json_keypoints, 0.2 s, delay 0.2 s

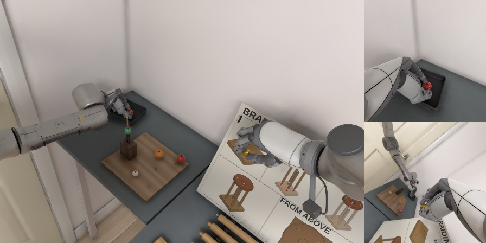R 601 -293 271, 41 34 -85, 21 87 45, 8, tips 17 39 134, 26 64 135, 7 63 135, -11 47 60. L 856 149 21, 30 -47 -83, -84 -54 0, 11, tips 15 -32 134, 17 -70 135, 7 -48 70, -11 -46 62. Base. Camera 128 -263 737, 72 20 -67, 35 -93 10
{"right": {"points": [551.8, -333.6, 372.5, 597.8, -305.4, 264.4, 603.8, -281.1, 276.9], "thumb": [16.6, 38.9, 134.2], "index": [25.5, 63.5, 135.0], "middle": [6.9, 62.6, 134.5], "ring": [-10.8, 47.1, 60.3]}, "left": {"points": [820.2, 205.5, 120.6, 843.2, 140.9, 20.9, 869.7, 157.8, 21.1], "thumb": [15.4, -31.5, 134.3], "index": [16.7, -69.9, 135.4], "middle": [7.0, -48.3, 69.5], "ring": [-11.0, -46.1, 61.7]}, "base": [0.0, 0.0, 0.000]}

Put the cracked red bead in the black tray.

{"right": {"points": [551.9, -333.6, 372.4, 598.8, -301.9, 266.1, 603.1, -284.5, 275.1], "thumb": [16.6, 46.8, 131.2], "index": [24.1, 57.5, 133.1], "middle": [6.8, 59.7, 133.6]}, "left": {"points": [820.2, 205.3, 120.5, 842.7, 140.3, 20.8, 870.3, 157.9, 20.9], "thumb": [15.4, -30.7, 134.5], "index": [16.8, -71.4, 135.6], "middle": [6.9, -48.5, 69.7], "ring": [-11.0, -46.1, 61.6]}}
